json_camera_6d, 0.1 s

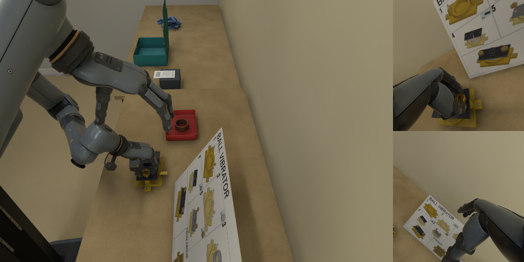R -115 -27 480, 1 74 68, 99 -9 9, 96, tips 17 -13 122, 29 106 123, 6 107 125, -18 107 121. L -172 136 895, 1 74 67, -89 31 -33, 19, tips 17 -29 123, 25 -65 124, 6 -64 124, -14 -42 56. Base. Camera 778, -1 -74 -68
{"right": {"position": [-0.115, -0.027, 0.480], "rotation": [-0.129, -0.670, 0.731, 0.992, -0.091, 0.091], "gripper": 0.096, "thumb": [0.017, -0.013, 0.122], "index": [0.029, 0.106, 0.123], "middle": [0.006, 0.107, 0.125], "ring": [-0.018, 0.107, 0.121]}, "left": {"position": [-0.172, 0.136, 0.895], "rotation": [0.456, 0.591, -0.666, -0.890, 0.314, -0.331], "gripper": 0.019, "thumb": [0.017, -0.029, 0.123], "index": [0.025, -0.065, 0.124], "middle": [0.006, -0.064, 0.124], "ring": [-0.014, -0.042, 0.056]}, "base": [0.000, 0.000, 0.000]}

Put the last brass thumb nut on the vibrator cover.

{"right": {"position": [-0.115, -0.026, 0.480], "rotation": [-0.128, -0.671, 0.731, 0.992, -0.091, 0.091], "gripper": 0.096, "thumb": [0.017, -0.013, 0.122], "index": [0.029, 0.106, 0.124], "middle": [0.006, 0.107, 0.125], "ring": [-0.018, 0.107, 0.121]}, "left": {"position": [-0.172, 0.140, 0.899], "rotation": [0.456, 0.590, -0.667, -0.890, 0.314, -0.331], "gripper": 0.005, "thumb": [0.018, -0.042, 0.120], "index": [0.024, -0.057, 0.122], "middle": [0.006, -0.058, 0.122], "ring": [-0.013, -0.042, 0.057]}, "base": [0.000, 0.000, 0.000]}
